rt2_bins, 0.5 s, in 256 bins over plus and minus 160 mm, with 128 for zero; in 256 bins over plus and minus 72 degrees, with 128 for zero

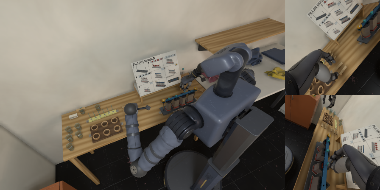R 412 -190 197, 1 1 -100, 53 85 1, 0, tips 15 40 124, 21 50 124, 4 52 124, -10 40 66, -21 40 59. L 429 268 217, 0 0 -100, -87 50 0, 31, tips 16 -24 124, 24 -70 125, 7 -70 125, -10 -40 66, -22 -39 59. Base. Camera -176 536 1097, 60 -34 -72, -56 -83 -8

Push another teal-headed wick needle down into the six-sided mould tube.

0 130 129 114 128 128 128 255 128 129 127 126 132 129 128 128 128 128 128 128 128 128 128 128 128 128 128 128 128 174 128 128 128 128 128 128 128 128 128 128 128 128 128 128 128 128 128 128
